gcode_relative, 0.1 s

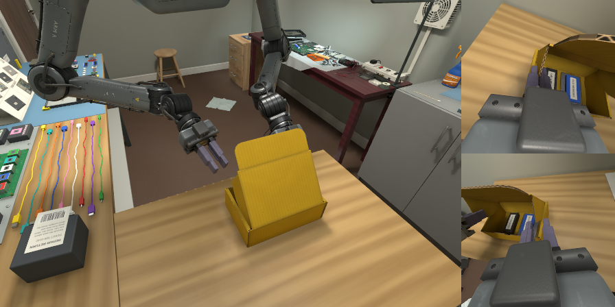R 431 -123 1009, 89 13 -44, 13 -99 -3, 22. L 521 96 965, 86 -10 -49, -8 -99 7, 6. Base. Camera 847 -343 1437, -66 40 -64, 53 85 0

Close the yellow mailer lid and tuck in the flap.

T1 G91 G1 X-2.7 Y-2.7 Z4.4 A-0.9 B-1.5 C3.7 S25.7
T2 G91 G1 X0.0 Y0.0 Z0.0 A0.0 B0.0 C0.0 S3.6
